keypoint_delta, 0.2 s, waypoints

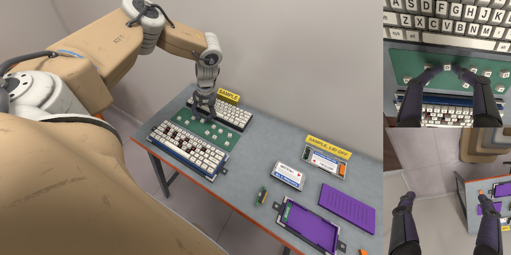R 514 347 -187, 0 100 0, -67 0 74, 126, tips 0 -74 146, 0 74 147. L 46 543 506, 0 100 0, 90 1 -44, 20, tips 0 19 146, 0 -17 147. Base. Head 48 50. Camera 567, 0 77 64, 100 0 0

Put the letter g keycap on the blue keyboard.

R500500500500500500500500500 L500505500494500503508500496t500496500i500505500 B500500500 E499500
